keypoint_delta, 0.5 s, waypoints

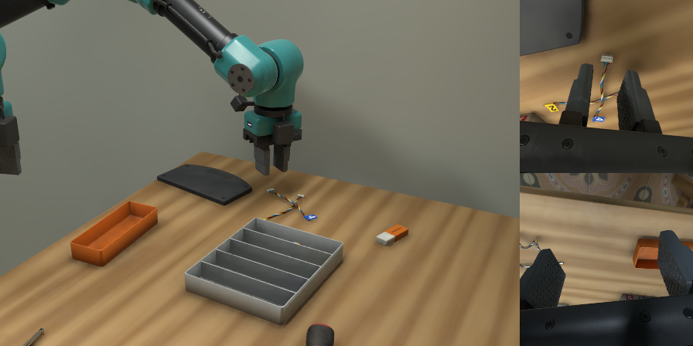R -373 382 827, 0 100 0, 15 0 99, 94. L 29 475 1115, -1 100 0, 88 1 48, 28. Camera 1352, 1 40 91, 100 -2 0

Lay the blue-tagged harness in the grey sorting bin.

L504544495497501502500501498
